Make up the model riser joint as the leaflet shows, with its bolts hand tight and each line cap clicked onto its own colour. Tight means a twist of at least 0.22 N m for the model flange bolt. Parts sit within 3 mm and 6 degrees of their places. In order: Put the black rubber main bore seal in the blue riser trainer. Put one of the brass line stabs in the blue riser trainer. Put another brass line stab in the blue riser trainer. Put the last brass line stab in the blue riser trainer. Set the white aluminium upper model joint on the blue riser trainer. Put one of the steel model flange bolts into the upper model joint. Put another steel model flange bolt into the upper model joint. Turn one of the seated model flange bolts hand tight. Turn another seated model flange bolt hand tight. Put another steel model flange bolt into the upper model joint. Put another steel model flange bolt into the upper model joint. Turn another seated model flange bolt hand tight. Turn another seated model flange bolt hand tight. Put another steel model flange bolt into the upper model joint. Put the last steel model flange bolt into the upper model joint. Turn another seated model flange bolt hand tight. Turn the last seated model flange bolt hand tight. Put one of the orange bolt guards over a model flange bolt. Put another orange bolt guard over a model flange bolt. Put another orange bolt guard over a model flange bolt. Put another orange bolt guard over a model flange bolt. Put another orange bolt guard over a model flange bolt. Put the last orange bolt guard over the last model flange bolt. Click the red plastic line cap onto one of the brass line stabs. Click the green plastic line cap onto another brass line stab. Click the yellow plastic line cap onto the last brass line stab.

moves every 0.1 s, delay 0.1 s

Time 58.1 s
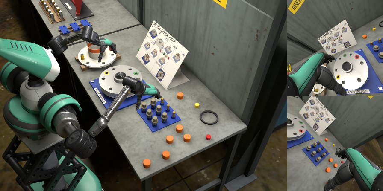C544 R503771518500600500571500570096t515488623i521606624m504606625r487607622l472604602e438750438 L449768607500600500429500429096t515512623i521394624m504394625r487393622l472396602e373767631

hold
R499496500e504503499 L499496499
R499488499e509504498 L499487499e498488497
R499480499e511500498 L499479498e497482494
R499477499e511495499 L499476499501500499500e498482493
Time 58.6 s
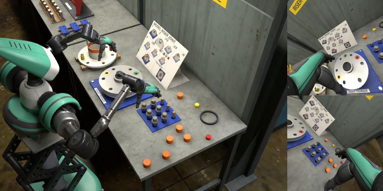C544 R503767518500600501571500570096t515488623i521606624m504606625r487607622l472604602e440751437 L449765607500600500430500429096t515512623i521394624m504394625r487393622l472396602e372765631

R499479500500500500500e509492500 L499480500e498485493
R500486501e507492500 L500487501500500500500e498489495
R502495502 L502496502499500501500
R501501502
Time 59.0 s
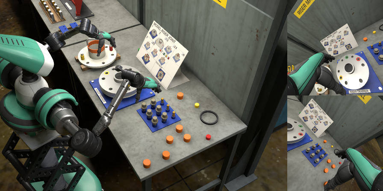C544 R502760518500600501571500570096t515488623i521606624m504606625r487607622l472604602e444748437 L448757606500600500429500429096t515512623i521394624m504394625r487393622l472396602e372758628

L501503501
hold
L499498500
hold
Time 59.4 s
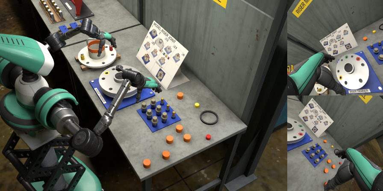C544 R503760518500600501571500570096t515488623i521606624m504606625r487607622l472604602e444749437 L449758607500600500429499429096t515512623i521394624m504394625r487393622l472396602e372758628

B503499498
B509498494
B515497489
B521496484
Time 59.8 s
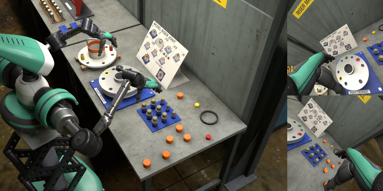C544 R504760517500600501572499570096t515488623i521606624m504606625r487607622l472604602e445748438 L451757606500600500429500430096t515512623i521394624m504394625r487393622l472396602e374758628

B526495480
B531493477
B535492474
B538492472
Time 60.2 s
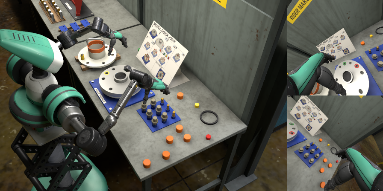C544 R514760515500600501576500565096t515488623i521606624m504606625r487607622l472604602e449748438 L466758607500600500424500434096t515512623i521394624m504394625r487393622l472396602e389758633

B539492470
B540491470
B541491470
B540491471
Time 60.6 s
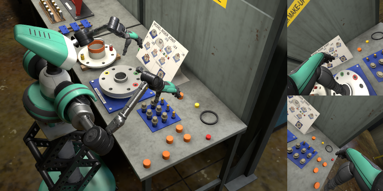C544 R527760510500600501581500558096t515488623i521606624m504606625r487607622l472604602e455748440 L488758607500600500419500441096t515512623i521394624m504394625r487393622l472396602e412758639

B537492472
B534493475
B530494478
B525494482
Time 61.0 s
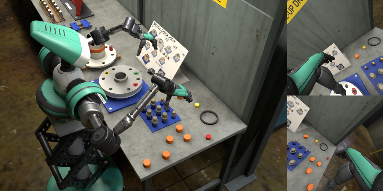C544 R539760505500600501586500552096t515488623i521606624m504606625r487607622l472604602e462748440 L508758604499600500415499448096t515512623i521394624m504394625r487393622l472396602e435758642

B519496485
B513497490
B507499495
hold
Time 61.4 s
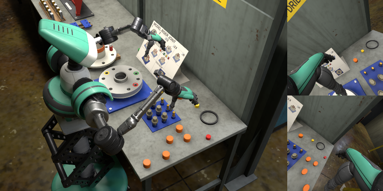C544 R544760502500600501588500548096t515488623i521606624m504606625r487607622l472604602e465748440 L517758602499600500413499451096t515512623i521394624m504394625r487393622l472396602e447758643

hold
hold
hold
hold
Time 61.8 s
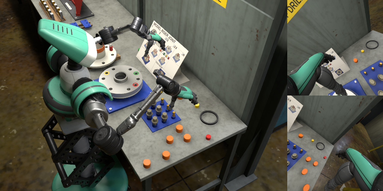C544 R544760502500600501588500548096t515488623i521606624m504606625r487607622l472604602e465748440 L516758602500600500413500451096t515512623i521394624m504394625r487393622l472396602e448758643

hold
hold
hold
hold
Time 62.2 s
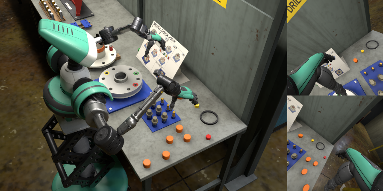C544 R544760502500600501588500548096t515488623i521606624m504606625r487607622l472604602e465748440 L517758602500600500413500451096t515512623i521394624m504394625r487393622l472396602e448758643

Li501500500r500511501l500502501
Li502500500m501500500r500542494l502524507
Li502500500m502500500r502563467l506554496
Lr503551448l507561468
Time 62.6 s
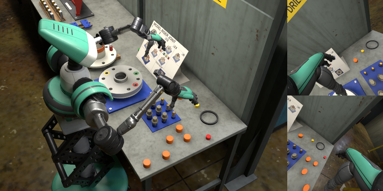C544 R544760502500600501588500548096t515488623i521606624m504606625r487607622l472604602e465748440 L517758602500600500413500451096t515512623i522395624m505394625r487423620l473411608e448758643

Lr502523457l505538455
Ll501511465
Ll500500486
Lr500500498l501500497
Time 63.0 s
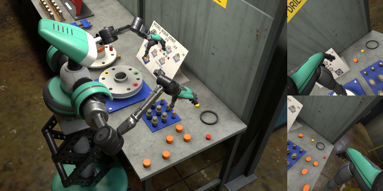C544 R544760502500600501588500548096t515488623i521606624m504606625r487607622l472604602e465748440 L516758602500600500413500451096t515512623i523394624m506394625r490460571l478462564e448758643

Rt500499499i500502499 Lr500500498l501500498
Rt500492497i500509496m500505498r500502499 Lr500500498
Rt499485492i500515491m500514492r500509495l499505497 Lr500500498l500500498
Rt501480487i500522485m500516489r500515490l499511492 Lr500500498
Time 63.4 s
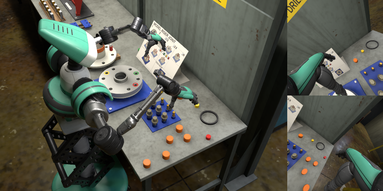C544 R544760502500600501588500548096t515484621i521609623m504609624r487608621l472605602e465748440 L516758602500600500413500451096t515512623i523394624m506394625r490461569l479462562e448758643

Rt501484488m500515488r500517488l498518484 Ll500500499
Rt499491492i500510491m500509492l499513487 Ll500499499
Rt499495495i500504496m500508494r500508494 Lr500499499
Rt500498497r500506495l499504495
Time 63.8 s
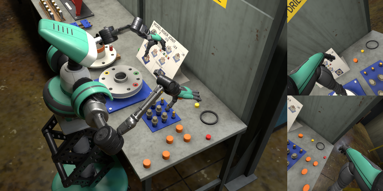C544 R544760502500600501588500548096t515465609i521628609m504626611r487626609l470621588e465748440 L516758602500600500413500451096t515512623i523394624m506394625r490461567l479461560e448758643

Rt500500499i500499501m500501500r500502498l500503497 Li501502501
R503502504t500508506i500493506m500493506r500492506l501497504 L499492500t500494501i501509501m500506500e498491501
R508506510t500512510i500487510m500487510r500488510l502491510 L499480500t500489501i500514501m500512500e496476500
R515514517500499500500t500511509i500491507r500490508l502490510 L500465500500501500500t500489501i500512500m500512500e492460499
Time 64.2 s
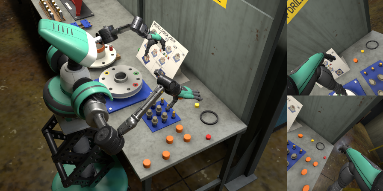C544 R545761503500600501588500548096t515468610i521625611m504626613r487625610l470622587e466749441 L516756602500600500413500451094t515509624i524401626m506397625r490460566l479461560e448756643

R521523523i500494504m500494504l501495505 L501452499t500488500i500510500m500512500e489450493
R524529526500499500500t500499500m500500499l501498502 L503444497500503499500t500487500i500511500m500512500e487444486
R525529527500499499500t500505502i500493503m500498500 L505441493500507499500t500488500i500511500m500512500e485444479
R524529526t500497498i500499501m500499501l500499501 L509461487500513498500t500487500i500511500m500512500e488461483
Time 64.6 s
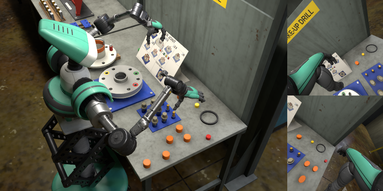C544 R554770513500600501587500550096t515476617i521617617m504618618r487618615l472615594e478758445 L517735601500600500411500454063t515493624i524416626m506414625r490460566l479461560e444737640

R523529527500499499500t500501500 L515492480501519497500t500489500i500512500m500512500e495485492
R523529527t500506502i500498501m500499501 L518523480501521497500t500490500i500505500m500511500e501507506
R524530528500499499500t500517506i500491503m500496501 L517544483500519498500t500497500i500505500m500505500e505522515
R524530528500499499500t500499500i500501500m500501500 L513555487499515498500t500498500m500503500e506530520
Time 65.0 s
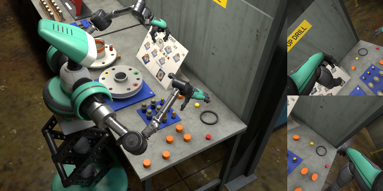C544 R564783524500600501586500551096t515481618i521614619m504616619r487618615l472614595e491772455 L523734593503600501402503479037t515480624i524427626m506428625r490460566l479461560e441728636

R523530527500498499500i500505498 L509559489500511499500t500501500i500502500
R523530526 L505558492500508499500t500495499i500503499m500504499r500500499l500500499
R523530525500499499500 L504559493500507499500t500498500i500500499m501500500r500500499l501500500
R523530525500499499500 L504558494499506499500t500497500i500501500m500501500
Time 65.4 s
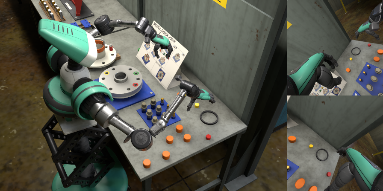C544 R574796535500600501585499552096t515478618i521616618m504617619r487618615l472614595e498781466 L527759589505600501400505494032t515478624i524431625m506431625r490460566l478461559e443740644

R523531526500499499500 L503558496499504500500t500500501i500499500m500498500r500500501
R522531525500499499500 L502558497500503500500m500499500
R522531524500499499500 L501558497500503500500i500499500
R522532523500499499500 L501558497
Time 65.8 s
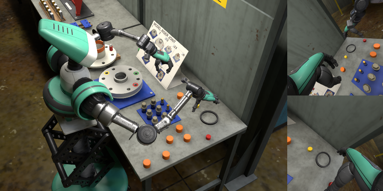C544 R584809546500600501584499554096t515477618i521617618m504617619r487618615l472614595e504787478 L529784588505600500400505500032t515477625i524430625m506430625r490460567l479461560e444754648

R521534523 L500558498500502500500
R519536521500499499500 L500558499e497525504
R518537520 L500557500e497524503
R515534515500499498500 L500551500e498522501
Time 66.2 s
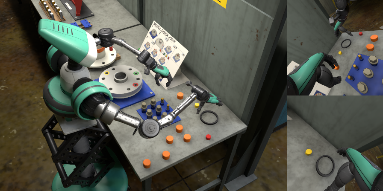C544 R593824555500600501583500555096t515477618i521617618m504617619r487618615l472614595e507791490 L529808587505600500400505502032t515477625i524430625m506430625r490460567l479461560e443766650

R510530510 L499543499e498520500
R506521504 L499529499e498513500
R502514501 L499518499
R500508500 L499509500
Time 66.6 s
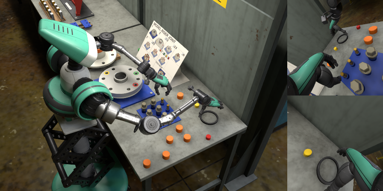C544 R597835559501600500583499556096t515477618i521617618m504617619r487618615l472614595e507794498 L529825587505600500400505502032t515477625i524430625m506430625r490460567l479461560e443774650

L500503500
hold
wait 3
R500501500 L500500500
R503508500 L500507500
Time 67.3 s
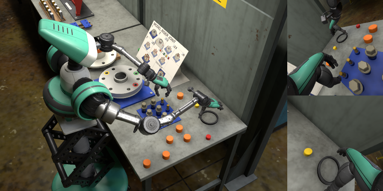C544 R597837559502600501583498555096t515477618i521617618m504617619r487618615l472614595e507795498 L529826587505600500400505502032t515477625i524430625m506430625r490460567l479461560e443775650

R506517500 L500514501499500500500
R505522500 L500518501
R502522500501500500500 L501517501
R501517499 L500514500
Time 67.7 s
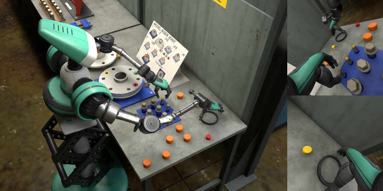C544 R599843559502600501583498555096t515477618i521617618m504617619r487618615l472614595e507796501 L529831587505600499400505502032t515477625i524430625m506430625r490460567l479461560e442778650

R500510500500500500500 L499509499
R499505500 L499504500
hold
Rt497500500
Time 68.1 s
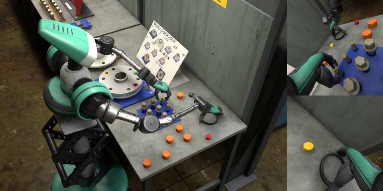C544 R599848559501600501583498555096t515477618i521617618m504617619r487618615l472614595e506797503 L529836587505600499400505502032t515477625i524430625m506430625r490460567l479461560e442780649

hold
Rt501505503i500497502m500496502r500497502l500497502
Rt502511505i500491505m500490505r500491505l500492506
Rt502512506i500488507m500487506r500488506l500490507
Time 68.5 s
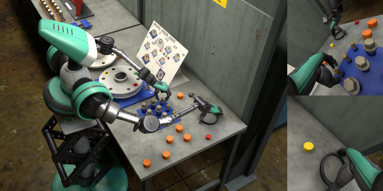C544 R599848559501600501583498555096t513478618i521616618m504617619r487617616l472613596e506797503 L529836587505600499400505502032t515477625i524430625m506430625r490460567l479461560e442780649

Rt501514505i500488506m500486505r500488504l500490507
Rt501505502i500495502m500491502r500493502l500496502
Rt501510503m500499500r500499500
Rt501513504i500495501m500501499
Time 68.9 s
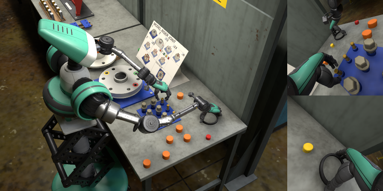C544 R599847559502600502583497555096t514485622i521608623m504608624r487603621l472601604e506797502 L529836587505600499400505502032t515477625i524430625m506430625r490460567l479461560e442780649

R499504499t501510503i500497501m500503499 Lt500495499i500502500m500502500
R500501499t500508502m500501499 Lt500493499i500504500m500505500
R500497500i500497501 L500501500i500504500
R498490502 Lt500496500i500504500m500505500
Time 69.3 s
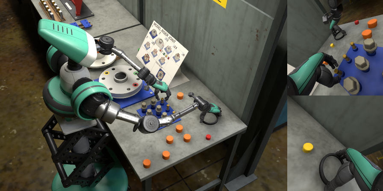C544 R599847559502600502583497555096t515486622i521608623m504610623r487604621l472600605e506797502 L529836587505600499400505502027t515473624i524432625m506432625r490460567l479461560e442780649

R495483504 L500501500t500497500i500504500m500505500
R490479508500499500500t501513504i500492503m500494503r500497500l500501499 Lt500497500i500504500m500505500
R487478511t501512504i500495502m500493503r500495500l499500500 L499501500t500497500i500504500m500505500
R486478513500499500500t501510502i500496501l499500500 Lt500497500i500504500m500505500
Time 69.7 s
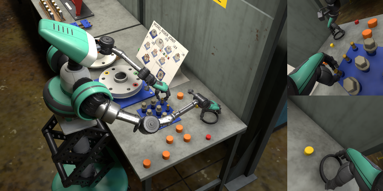C544 R597841561502600501583498556096t515493624i521601626m504608623r487604621l472599605e506796500 L529836587505600499400505502016t515469624i524437625m506438625r490460567l479461560e442780649

R486479513500498501500t500497499i500503499l499502499 L500499500t500497500i500505500m500505500
R491487509l500502499 Lt500496500i500505500m500505500
Rt500503501i500501500m500497500 Lt500501500i500505500m500499500
Rt500497499i500502499m500498499 Lt500495498i499502499m500503498r500500499
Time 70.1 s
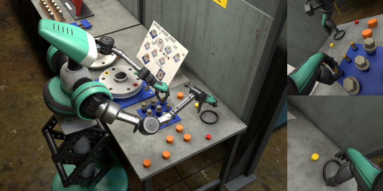C544 R592833566501600501582498558088t515497625i521599626m504602626r487600621l472598606e507796499 L529836587505600499400505502010t515467625i524441626m506443626r490460567l479461560e442780649

Rt500499500i500503499m500501500 Lt501486496i499504498m499506497r500500497l500500498
R501501499t500494498i500507498m500505499r500503500l500504498 Lt501484495i499504498m499507497l500500497
R504504497t500489496i500513495m500510497r500510498l499510494 Li499506498r500500497
R506506495t499483493i500516492m500513494r500515495l500513492 Li498507498m500507497r500500497l501500497
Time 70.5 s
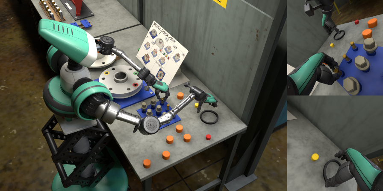C544 R592834566501600501582499558090t515496625i521599626m504603625r487600621l472599605e507796499 L529836587505600499400505502007t516465624i524442625m506443625r490460564l479461558e442780649

R507507495t499484493i500513494m500511495r500513495l500509494 Lr500500497
R509508494t500490495i500511494r500508496 Lr500500497l501499498
R509509494i500503498l499505496 Li499507497r500500497l500500498
R509509494500500499500i500500499
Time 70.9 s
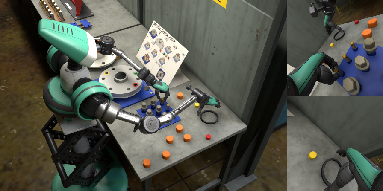C544 R595837564501600501582499558096t515478618i521616619m504616620r487616616l472610598e507795501 L529836587505600499400505502007t516465624i524442626m506443625r490460561l479460555e442780649

R509509494 Lr500499497l500500498
R506509495l500501499
R503509498
R500509499 Lr500499499l500499499
